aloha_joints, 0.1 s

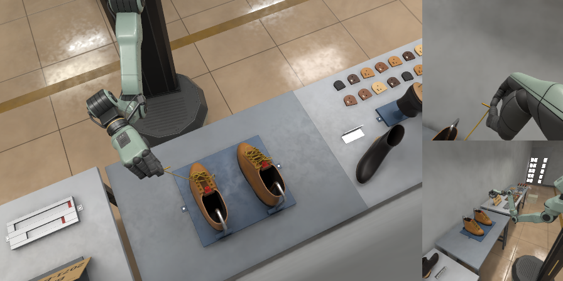R joints 13 51 107 35 -82 4, 787 9 378, 58 42 -70, 75 7 66, 0, tips 22 48 129, 25 64 131, 8 54 76, -14 51 68. Torso joints 460. Camera 1082 100 1236, -38 8 -92, 23 97 -2
[0.229, 0.892, 1.874, 0.618, -1.427, 0.068, 0.00, 0.022, 0.048, 0.129, 0.025, 0.064, 0.131, 0.008, 0.054, 0.076, -0.014, 0.051, 0.068, 0.460]

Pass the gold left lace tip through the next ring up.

[0.256, 0.997, 1.807, 0.680, -1.438, 0.056, 0.00, 0.023, 0.055, 0.125, 0.027, 0.057, 0.127, 0.008, 0.054, 0.076, -0.014, 0.051, 0.068, 0.460]
